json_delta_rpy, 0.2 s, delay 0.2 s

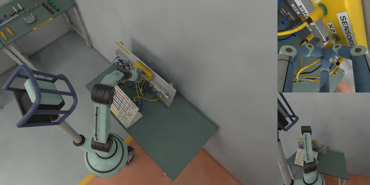R 583 33 1056, 57 -32 -75, 4 -91 42, 1, tips 0 -9 133, 6 3 129, -7 7 133. Base. Camera -56 -312 2278, 37 21 -90, 46 -89 -2

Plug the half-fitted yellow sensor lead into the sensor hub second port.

{"arm": {"position": {"x": 4.2, "y": -1.3, "z": -0.2}, "rotation": {"roll": -0.3, "pitch": -0.5, "yaw": 0.2}, "grip": 0.00}}
